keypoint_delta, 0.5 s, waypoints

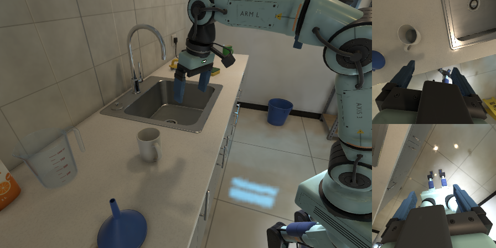R 440 155 756, 0 100 0, 90 0 43, 94. L 14 250 549, -14 98 14, 70 0 71, 94. Camera 481, 0 55 83, 100 0 0

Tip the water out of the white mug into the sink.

R500500500 L422609461399483529476482479
